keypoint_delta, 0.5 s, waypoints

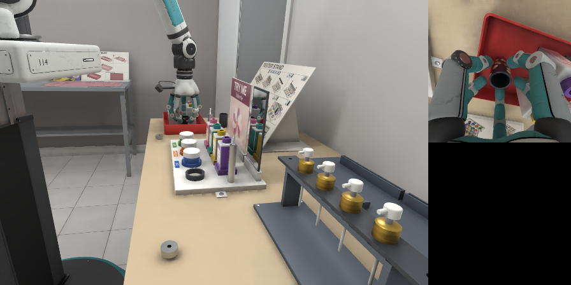R -105 245 970, 0 100 0, 42 0 91, 48, tips 0 -32 147, 30 -10 146, 19 27 146, -18 26 147, -30 -10 146. Base. Camera 299, 1 33 94, 100 -3 0

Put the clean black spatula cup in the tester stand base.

R500470500498500496502500504t500499500i500500500m500499500r500500500l498499500 B500500500
